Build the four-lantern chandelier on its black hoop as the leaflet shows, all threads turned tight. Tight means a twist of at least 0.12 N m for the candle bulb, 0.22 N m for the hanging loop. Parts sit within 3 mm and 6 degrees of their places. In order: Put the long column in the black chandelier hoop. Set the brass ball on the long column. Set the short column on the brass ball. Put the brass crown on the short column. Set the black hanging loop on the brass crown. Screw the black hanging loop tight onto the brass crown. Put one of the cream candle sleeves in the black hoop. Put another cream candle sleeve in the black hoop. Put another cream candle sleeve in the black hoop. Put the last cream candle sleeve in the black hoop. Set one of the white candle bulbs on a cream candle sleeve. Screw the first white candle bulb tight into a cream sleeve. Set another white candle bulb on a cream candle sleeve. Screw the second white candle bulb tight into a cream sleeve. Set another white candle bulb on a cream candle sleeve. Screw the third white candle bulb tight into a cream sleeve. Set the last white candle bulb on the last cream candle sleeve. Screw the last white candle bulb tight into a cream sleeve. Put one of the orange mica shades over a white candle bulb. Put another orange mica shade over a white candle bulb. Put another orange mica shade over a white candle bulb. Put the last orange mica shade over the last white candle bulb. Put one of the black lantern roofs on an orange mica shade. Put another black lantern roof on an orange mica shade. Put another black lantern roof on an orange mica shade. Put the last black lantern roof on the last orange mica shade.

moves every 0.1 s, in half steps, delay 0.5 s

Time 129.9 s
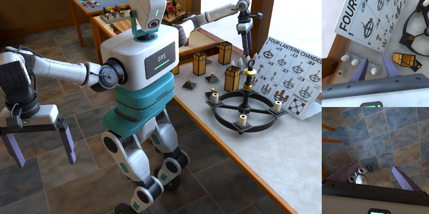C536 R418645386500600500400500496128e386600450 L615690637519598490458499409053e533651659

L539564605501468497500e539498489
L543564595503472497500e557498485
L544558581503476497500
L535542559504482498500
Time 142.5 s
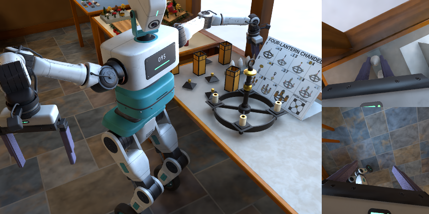C536 R418645386500600500400500496128e386600450 L641718668520598504520500402033e554645650

L461430439501530502500e476512511
L454438422499536503500e478514510
L447446408499540503500e480510509
L443454394499542503500e481512506
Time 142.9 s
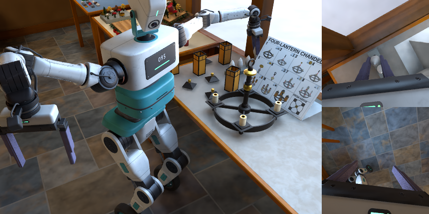C536 R418645386500600500400500496128e386600450 L639703665522598502509500400033e550645652

L446464386499544503500
L451476382497544503500
L457486377497544503500
L466490373496546502500
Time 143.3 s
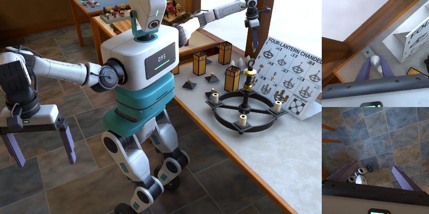C536 R418645386500600500400500496128e386600450 L630688651521598498485501401033e545648655

L482496368496546502500
L496502366499546503500
L510508368499546503500
L524514373498546501500
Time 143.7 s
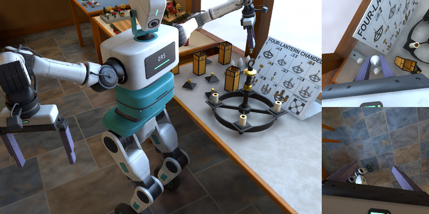C536 R418645386500600500400500496128e386600450 L619680627519598492455502411033e544648655

L537522378498546501500
L547526382498546501500
L556530387497544499500
L560534391497544499500
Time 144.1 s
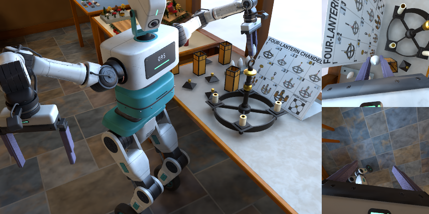C536 R418645386500600500400500496128e386600450 L616680599515598486427501431033e555643650

L563536397499544498500
L564538403499544498500
L555534418499538498500
L544526438498528496500
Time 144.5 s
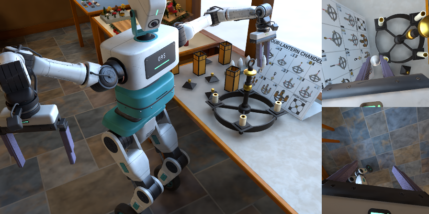C536 R418645386500600500400500496128e386600450 L625684573507598482408499460033e571637635

L529516463498518496500
L516510482499510498500
L507504492
hold
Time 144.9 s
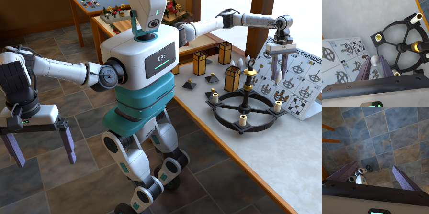C536 R418645386500600500400500496128e386600450 L638692551500598480400499492033e585636614

hold
L500500500
L498500496
L487500486
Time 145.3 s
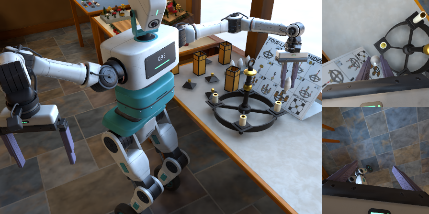C536 R418645386500600500400500496128e386600450 L643695544499598479400500504033e587636607

L472500471
L456502456
L447504447e499494498
L459508457
L476512476
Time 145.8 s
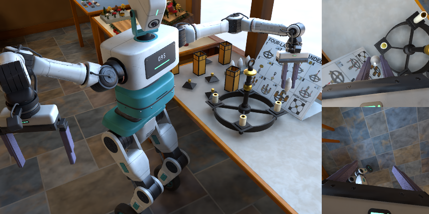C536 R418645386500600500400500496128e386600450 L643695543499598479400500504033e587636606

L490512492
L497510499
L500510500
L502512499
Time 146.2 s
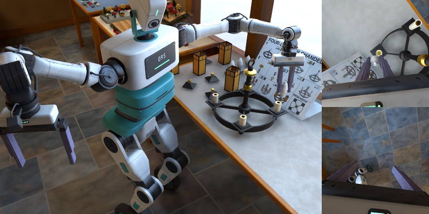C536 R418646386500600500400500496128e386600450 L633696533500598480400501504033e587636606

hold
L500504500
hold
hold
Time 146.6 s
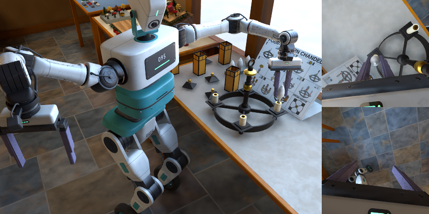C536 R418645386500600500400500496128e386600450 L631698532499598479400500504033e587637606

L500504500
L500510500500500500518
hold
L500504500
